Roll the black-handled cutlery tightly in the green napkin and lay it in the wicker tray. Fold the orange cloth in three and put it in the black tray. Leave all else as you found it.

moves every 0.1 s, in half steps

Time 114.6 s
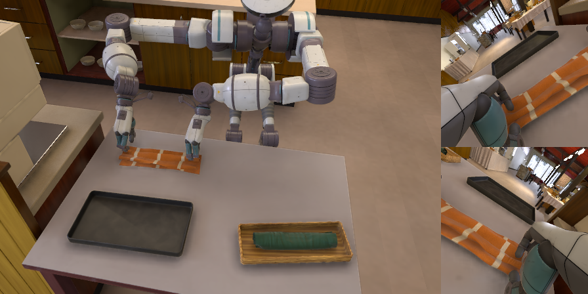C542 R407740518499600495484495401017t524532634i526584635m508554593e378673655 L477740507499600495516505599017t524468633i526416636m509446592e597671531

R506496542 L508496541
R506490533e502492534 L506490533
R502486518 L502486518
R497478505 L503480503
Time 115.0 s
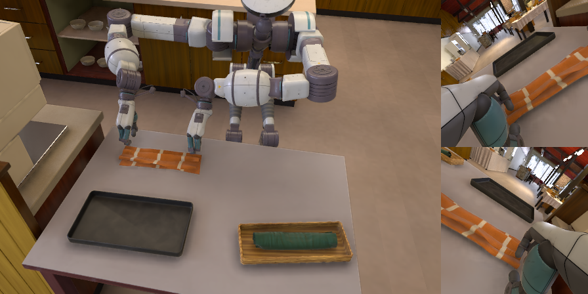C542 R408737524499600495484495401017t524532634i526584635m508554593e379671662 L478738512499600494516506599017t524468633i526416636m509446592e598669531

R480468495 L518468489
R463460491 L534460479e537476501
R454462489 L541462475e542476502
R456476490 L537476476e542482502
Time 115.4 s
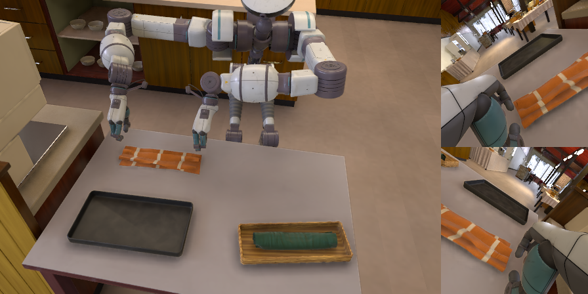C542 R400730522499600495484495401017t524532634i526584635m508554593e379670662 L485730508499600495516506599017t524468633i526416636m509446592e604665531

R473490492 L523492486
L507498494
L500500500
hold
Rt500499500i499502500 L500502500t500502500i500499500
